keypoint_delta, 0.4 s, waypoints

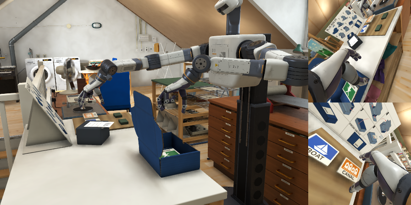R -353 313 1421, -6 98 17, -94 0 -34, 96, tips 15 -13 123, 24 106 124, 6 107 126, -10 40 66, -21 39 60. L 71 262 1056, -8 100 2, 95 9 -28, 72, tips 15 -3 125, 24 -90 126, 6 -91 125, -10 -40 66, -22 -39 59. Base. Camera 1264, -1 22 98, 100 3 0

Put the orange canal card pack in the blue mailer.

R482527505499500501499499501t500500501i500500500m500501500r500500500l500500500 L500500499504501500496499503t500500500i500500500m500500500r500500501l500500500 B500501500
